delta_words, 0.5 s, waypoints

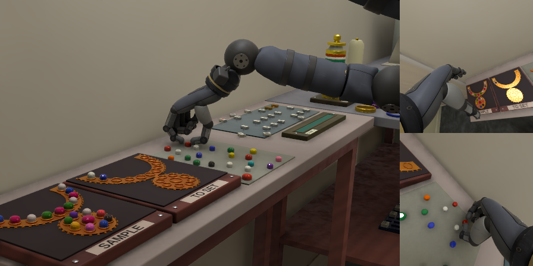R -13 358 1272, 0 100 0, -96 0 27, 5, tips 18 32 107, 18 61 108, 7 44 74, -10 41 66, -22 39 59. L -75 -6 886, 0 100 0, 95 0 -31, 96, tips 15 12 123, 21 -106 124, 4 -106 125, -13 -107 122, -28 -104 102. Camera 360, 1 25 97, 100 -4 0

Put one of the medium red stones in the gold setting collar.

R down 2 close 4t500502497i501494498m500500498r500500497l501500498 L right 0
